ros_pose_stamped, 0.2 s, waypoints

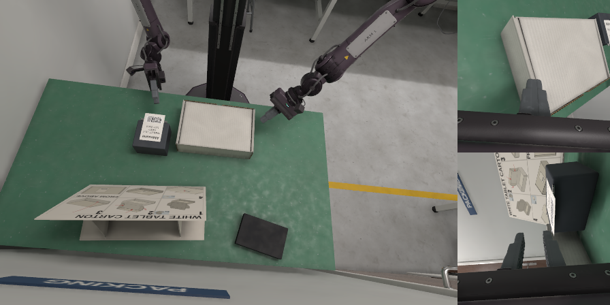R 345 -242 111, 96 27 0, 0 0 -100, 26. L 386 179 121, 33 -61 -72, -36 -79 50, 0. Base. Camera 865 -12 931, -37 8 -93, -7 99 11
right_pose: {position: {x: 0.3452, y: -0.2416, z: 0.1109}, orientation: {x: -0.561, y: 0.428, z: -0.428, w: 0.564}}
right_gripper: {position: 0.0260}
left_pose: {position: {x: 0.3856, y: 0.1788, z: 0.1209}, orientation: {x: 0.920, y: -0.122, z: 0.222, w: 0.300}}
left_gripper: {position: 0.0000}
base: {forward: 0.0000, left: 0.0000, turn_left: 0.000}

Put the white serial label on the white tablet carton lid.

right_pose: {position: {x: 0.3514, y: -0.2417, z: 0.1010}, orientation: {x: -0.561, y: 0.428, z: -0.428, w: 0.564}}
left_pose: {position: {x: 0.3855, y: 0.1789, z: 0.1209}, orientation: {x: 0.920, y: -0.122, z: 0.222, w: 0.300}}
base: {forward: -0.0001, left: 0.0000, turn_left: 0.000}
